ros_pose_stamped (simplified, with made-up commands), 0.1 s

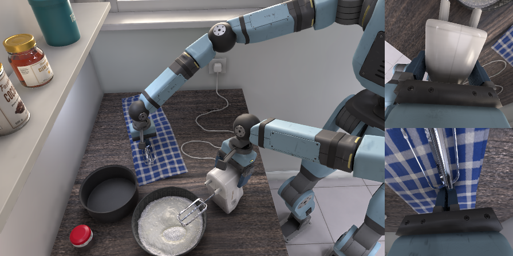R 702 -592 25, 0 0 -100, 95 -32 0, 3. L 595 -204 154, 26 2 -97, 9 -100 0, 86. Camera 982 139 842, -41 -59 -70, -81 59 -2
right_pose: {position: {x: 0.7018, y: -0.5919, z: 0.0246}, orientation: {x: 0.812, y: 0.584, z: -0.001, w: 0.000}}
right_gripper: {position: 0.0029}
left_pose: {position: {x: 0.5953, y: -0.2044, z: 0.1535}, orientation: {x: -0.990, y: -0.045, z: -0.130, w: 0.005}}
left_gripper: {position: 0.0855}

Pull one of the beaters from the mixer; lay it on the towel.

right_pose: {position: {x: 0.7020, y: -0.5920, z: 0.0245}, orientation: {x: 0.812, y: 0.583, z: -0.001, w: 0.000}}
right_gripper: {position: 0.0004}
left_pose: {position: {x: 0.5953, y: -0.2045, z: 0.1539}, orientation: {x: -0.990, y: -0.045, z: -0.130, w: 0.005}}
left_gripper: {position: 0.0755}
